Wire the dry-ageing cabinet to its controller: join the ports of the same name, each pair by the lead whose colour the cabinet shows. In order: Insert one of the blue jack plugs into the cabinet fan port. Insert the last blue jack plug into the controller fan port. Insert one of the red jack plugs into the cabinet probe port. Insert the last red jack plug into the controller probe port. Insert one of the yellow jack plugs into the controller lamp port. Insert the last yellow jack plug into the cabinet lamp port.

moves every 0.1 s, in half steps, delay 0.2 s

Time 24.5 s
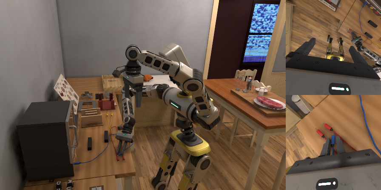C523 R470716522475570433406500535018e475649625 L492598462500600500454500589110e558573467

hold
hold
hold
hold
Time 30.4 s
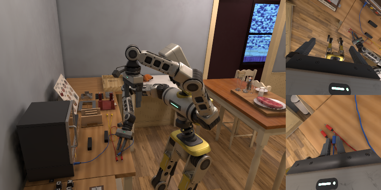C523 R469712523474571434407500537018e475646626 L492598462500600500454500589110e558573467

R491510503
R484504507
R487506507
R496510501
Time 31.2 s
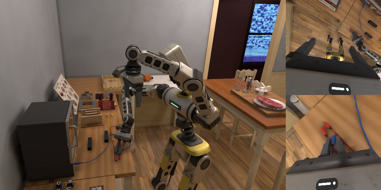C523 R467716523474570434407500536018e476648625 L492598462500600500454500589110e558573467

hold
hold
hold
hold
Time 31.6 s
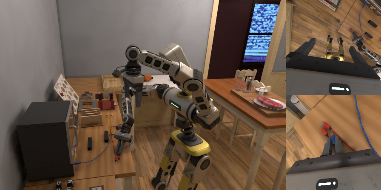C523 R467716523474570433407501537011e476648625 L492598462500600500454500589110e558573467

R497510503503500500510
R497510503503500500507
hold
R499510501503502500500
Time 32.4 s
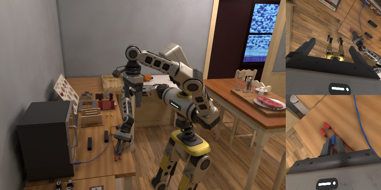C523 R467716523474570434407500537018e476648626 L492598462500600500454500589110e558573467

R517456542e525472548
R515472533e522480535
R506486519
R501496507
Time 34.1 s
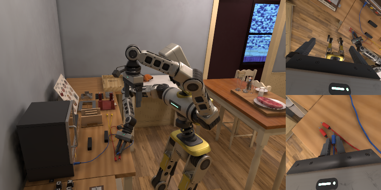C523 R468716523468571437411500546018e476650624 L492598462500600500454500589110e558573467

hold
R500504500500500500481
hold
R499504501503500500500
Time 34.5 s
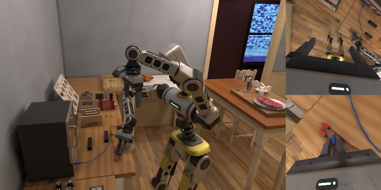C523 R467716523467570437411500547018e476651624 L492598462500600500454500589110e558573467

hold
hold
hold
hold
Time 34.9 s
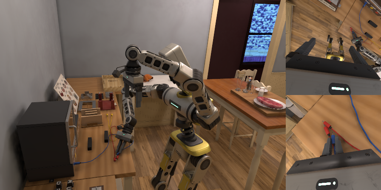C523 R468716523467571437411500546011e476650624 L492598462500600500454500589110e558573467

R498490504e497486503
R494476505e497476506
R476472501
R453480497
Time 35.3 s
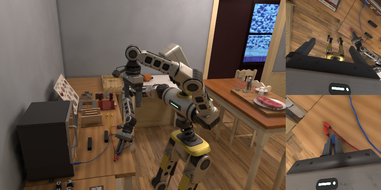C523 R467714524467571438411500546011e475649624 L492598462500600500454500589110e558573467

R439490494
R439498494
R455512496
R472524499
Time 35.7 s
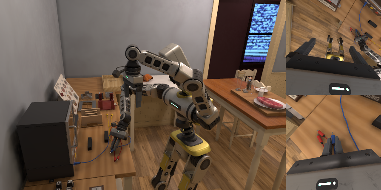C523 R459711523467571438411500546011e474645624 L492598462500600500454500589110e558573467

R487526501e497508491
R496518498e497504494
hold
R501504501
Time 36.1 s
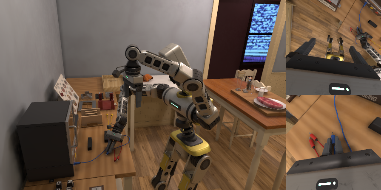C523 R451715523467571438411500546011e474645622 L492598462500600500454500589110e558573467

hold
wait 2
R500500500500500500510
R500500500500500500506
hold
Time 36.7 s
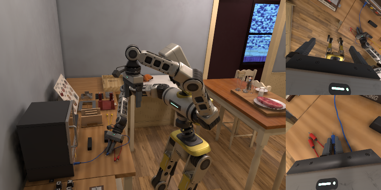C523 R451716522467571437411500546011e473646622 L492598462500600500454500589110e558573467

hold
R500502500
R500508500
R500510500
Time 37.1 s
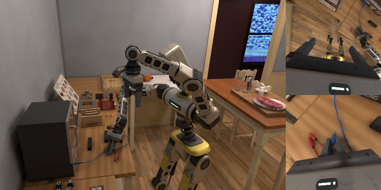C523 R452716522467571437411500546017e473646622 L492598462500600500454500589110e558573467

hold
hold
R500506500500500500482
hold
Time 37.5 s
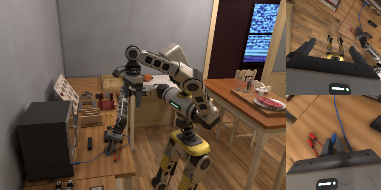C523 R452717523467570437411500546017e474646622 L492598462500600500454500589110e558573467

hold
R499506499501500499500
hold
hold
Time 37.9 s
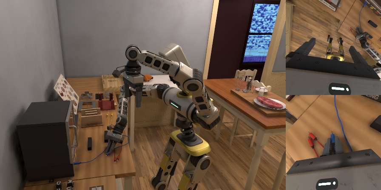C523 R452716522467570437411500546011e474647622 L492598462500600500454500589110e558573467

hold
R498488504
R494466508501502499500
R485430517500512500500
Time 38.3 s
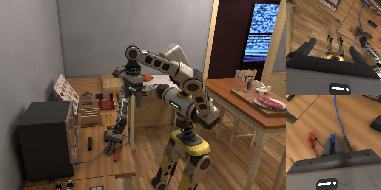C523 R452716523467571437411500546011e474646622 L492598462500600500454500589110e558573467

R481408529500524500500e512458533
R467414556500532500500e523458547
R452434578500534500500e534472556
R442464593500536500500e538484555
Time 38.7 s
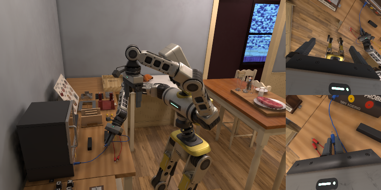C523 R449703526462571441416500555011e475640627 L492598462500600500454500589110e557573467

R437490603500538500500e541494552
R433506604500538500500e538502544
R432516603501536501500e531504534
R429526597501536501500e521502522
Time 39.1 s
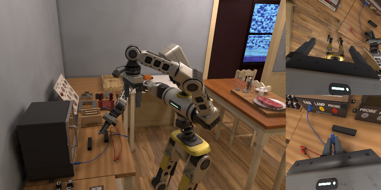C523 R435694549445571455437501578011e483635639 L492598462500600500454500589110e557573467

R426536591500538500500
R424542582500538500500
R423544570500534500500
R428536540501526501500
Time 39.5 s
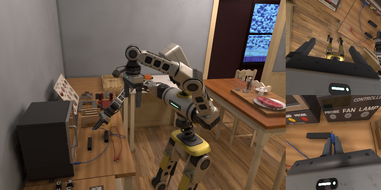C523 R419701570435571473462500592011e488636644 L492598462500600500454500589110e558573467

R439524511501516501500
R456512497500508500500
R473506495
R486502497
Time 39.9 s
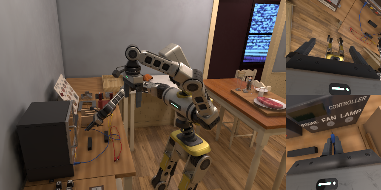C523 R404708577431571484478500598011e483639639 L492598462500600500454500589110e558573467

hold
hold
hold
hold
R494500497
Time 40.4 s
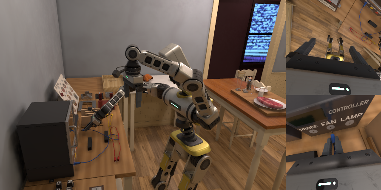C523 R401708577431571484478500598011e481640636 L492598462500600500454500589110e558573467

R489500494
R486500494
R486500497
R485500495
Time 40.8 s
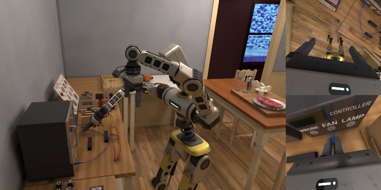C523 R400708576431571484478500598011e480640635 L492598462500600500454500589110e558573467

R483500497e489494486
R483500497
R483500497
R485498495500500503500
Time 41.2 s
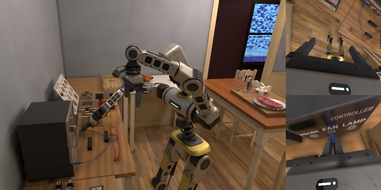C523 R396708576431571485478500598011e479639633 L492598462500600500454500589110e558573467

R482498495
R478496494498500504500
R476496495498500507500
hold
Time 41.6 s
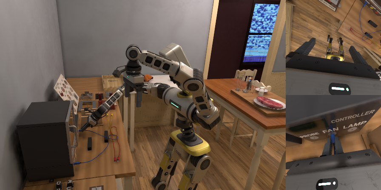C523 R395708575431571485478500598011e478639631 L492598462500600500454500589110e558573467

hold
R482494495498500504500
hold
hold
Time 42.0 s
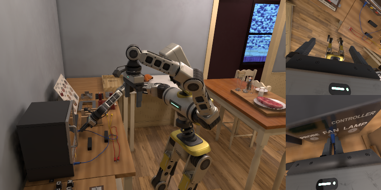C523 R394708575431570485478500598011e477640631 L492598462500600500454500589110e558573467

R493496498500500503500
R503498500500500500500
R506498500
hold
hold
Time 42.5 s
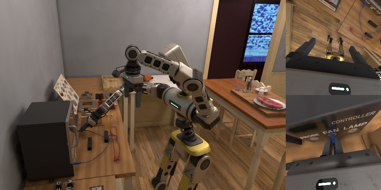C523 R394708575431571485478500598011e478640631 L492598462500600500454500589110e558573467

hold
R506498500500500500514
hold
hold
R501500501
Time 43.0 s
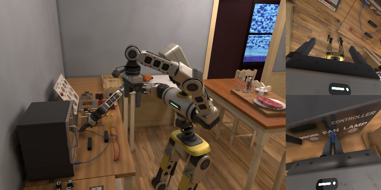C523 R394708575431571485479500598011e478640631 L492599462500600500454500589110e558573467

hold
hold
hold
R513484502
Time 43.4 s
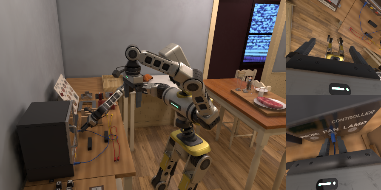C523 R395708575431571485479500598025e478640631 L492598462500600500454500589110e558573467

R530468502500494500500
R557456482500474500500
R582454459500452500500
R593466432500440500500
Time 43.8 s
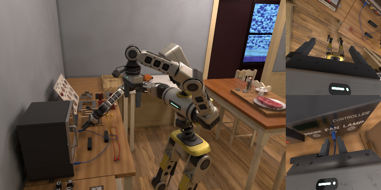C523 R398705575431571484477500597025e480638635 L492599462500600500454500589110e558573467

R596484413499432499500
R596492404499430499500e500488503
R596494407500430500493e489486491
R596500407500430500500e481490480 Le501500499
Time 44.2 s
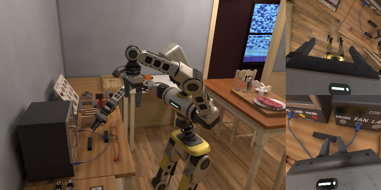C523 R418697562444571457439500579025e486636642 L492598462500600500454500589110e558573467

R596508407500430500500e471496469
R595516405500430500500e462504456
R593522410500432500500e459512445
R588528415500436500500
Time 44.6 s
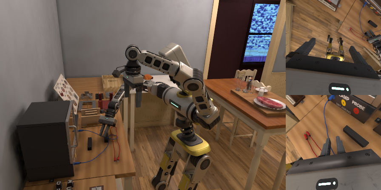C523 R442698538478571433405500531018e483633638 L492598462500600500454500589110e558572466

R577528425499444499500
R555524448499464499500
R532516470500484500500
R515508486
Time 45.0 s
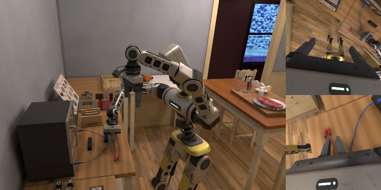C523 R458703522507571430400500490018e474638625 L492598462500600500454500589110e557573467

hold
hold
hold
R500506489
R501514475
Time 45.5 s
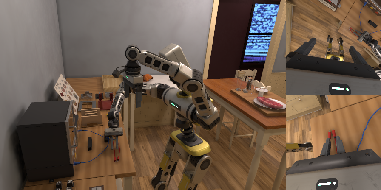C523 R463705518512571431401500483018e472640621 L492598462500600500454500589110e557573467

R501524460
R501530455
R501530469
R502526487
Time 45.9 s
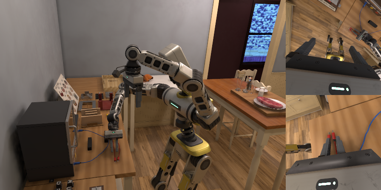C523 R463708513512571431401500483018e470641616 L492598462500600500454500589110e557573467

R500520497499500501500
R500518500
R497516500
R496512498
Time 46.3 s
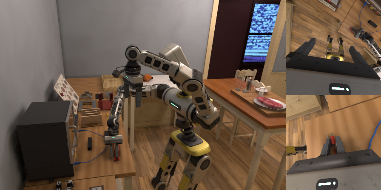C523 R463714509512571430401500483018e469644611 L492598462500600500454500589110e557573467

hold
R500504500
R500504500500500500481
hold
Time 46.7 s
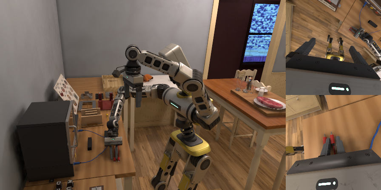C523 R463717509512570430401500483018e469646610 L492598462500600500454500589110e557573467

hold
hold
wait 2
R497488503
R494470503503504500500
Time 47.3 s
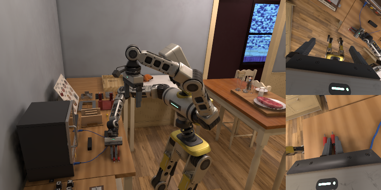C523 R463717509512570430401500483011e469646611 L492598462500600500454500589110e557573467

R490452504501516501500e496446507
R487444507500528500500e496426507
R487440507500532500500e500430506
R481446512501538499500e506464519
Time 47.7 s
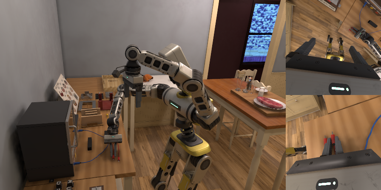C523 R461711509508571430401499488011e469640612 L492598462500600500454500589110e557573467

R467456520500546497500e511508539
R454460527499550499500e513522540
R437472535499558501500
R419494543500568500500
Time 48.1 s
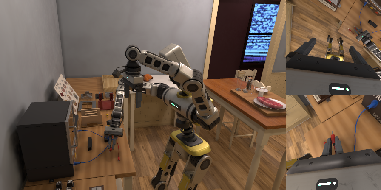C523 R457699512488571431401500517011e470633617 L492599462500600500454500589110e557573467

R409514547500576500500
R405530545500580500500
R405540537499578501500e486532456
R409544528500576500500e479520434
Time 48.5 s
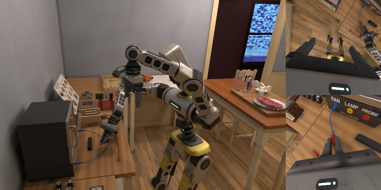C523 R440697521456571445422500562011e472639620 L492598462500600500454500589110e557573467

R419538516500564500500e481518427
R433528502501546501500
R449518496500528500500
R466510493
